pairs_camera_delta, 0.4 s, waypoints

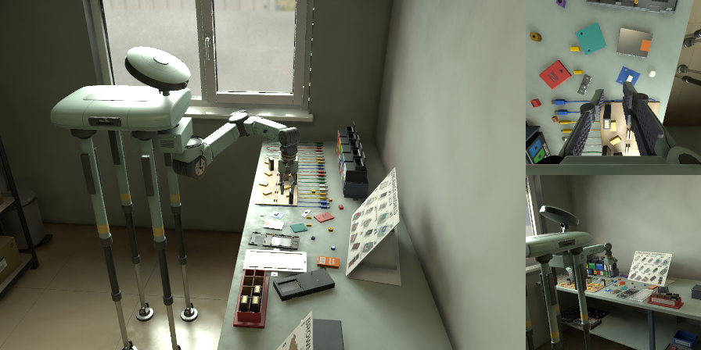R 107 62 1859, 0 89 45, -100 -4 8, 31. Base. Camera 1809, 0 -89 -46

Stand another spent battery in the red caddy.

position x=+26 y=-42 z=+111 rotation rx=+0.5 ry=+0.0 rz=+0.1 | base forward=+0 left=+0 turn_left=+0.0
